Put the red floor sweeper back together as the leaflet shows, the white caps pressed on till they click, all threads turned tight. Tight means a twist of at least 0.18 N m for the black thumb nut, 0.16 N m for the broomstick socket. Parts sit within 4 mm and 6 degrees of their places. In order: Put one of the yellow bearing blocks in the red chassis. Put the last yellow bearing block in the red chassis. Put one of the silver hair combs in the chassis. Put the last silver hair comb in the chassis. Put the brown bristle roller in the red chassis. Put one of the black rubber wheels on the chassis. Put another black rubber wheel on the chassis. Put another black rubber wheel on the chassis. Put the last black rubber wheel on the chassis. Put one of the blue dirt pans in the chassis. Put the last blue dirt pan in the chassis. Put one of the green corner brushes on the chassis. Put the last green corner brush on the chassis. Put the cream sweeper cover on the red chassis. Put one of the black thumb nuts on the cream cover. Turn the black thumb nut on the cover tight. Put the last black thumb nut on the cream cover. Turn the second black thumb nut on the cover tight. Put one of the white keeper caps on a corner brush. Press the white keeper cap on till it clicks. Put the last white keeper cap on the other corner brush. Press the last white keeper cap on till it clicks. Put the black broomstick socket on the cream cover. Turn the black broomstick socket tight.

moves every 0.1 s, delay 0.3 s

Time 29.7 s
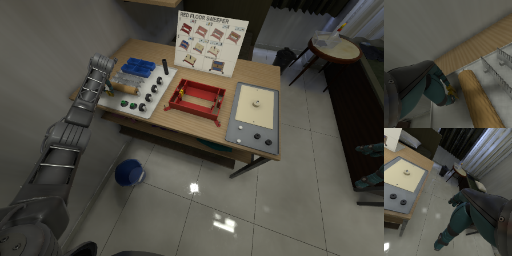C561 R620593272500600500557500582096t515488623i521606624m504606625r487607622e628568166 L374641388500600500599500485014t515474624i515432625m506456573r490460565e397600293 E519561

Lm500500497
Lm500500497r500500497
hold
Lm500500497r500499497
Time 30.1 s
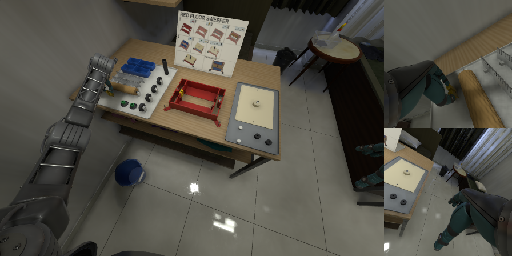C561 R620593272500600500557500582096t515488623i521606624m504606625r487607622e628568166 L374641388500600500599500485013t515473624i515433625m507456569r490460561e397600293 E519561

L501494500
L502485500m500500497r500499498
L510477499500503500500
L524474497500508500500t500486497m500499498r500499499
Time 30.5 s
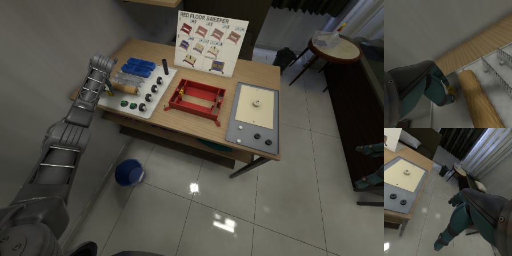C561 R620593272500600500557500582096t515488623i521606624m504606625r487607622e628568166 L374640388500600500599500485013t515473624i515433625m507456566r490459558e397600293 E519561

L540477494500513500500
L552483492500517500500e495509494
L559490492499519500500e498508495
L561494492499520500500
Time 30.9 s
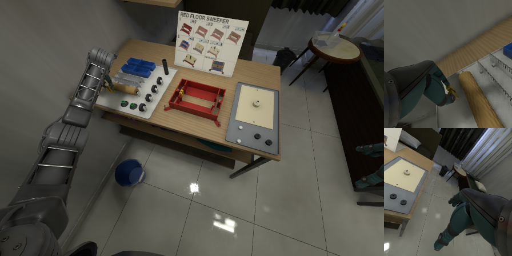C561 R620593272500600500557500582096t515488623i521606624m504606625r487607622e628568166 L383630387500600500597500476014t515473624i515433625m507455563r490458556e396600291 E519561

L562496492500520500500
L562497492500519499500
L561497492499519499500
L561496493499520500500
